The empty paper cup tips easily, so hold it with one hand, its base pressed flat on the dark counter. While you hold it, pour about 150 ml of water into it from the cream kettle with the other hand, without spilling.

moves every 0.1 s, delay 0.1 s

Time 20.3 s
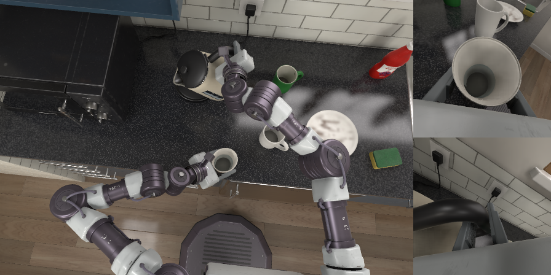C575 R521699383506539592577440521023e570681281 L522749296574555538545500411074e408703254

R496524505497516507500
R499520501498514509500
R503514497499513511500
R505511495499511512500
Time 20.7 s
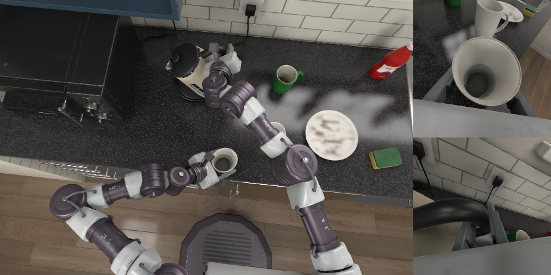C575 R519710386522543587586448504023e554682277 L522749296574555538545500411074e408703254

R506510494500510512500e488508495
R506512494500509513500
R506513494500508513500
R506513495500506513500
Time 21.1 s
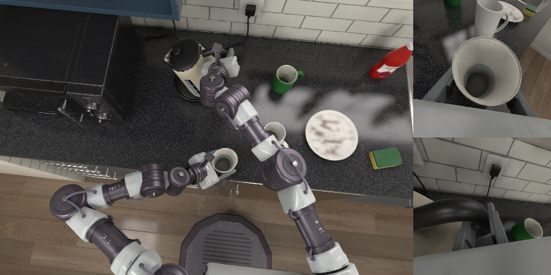C575 R521714386526547584592460494023e552685276 L522749296574556538545500411074e409703254

R505513495501504512500
R504512495501503511500
R504512495501502510500
R503510496501502509500
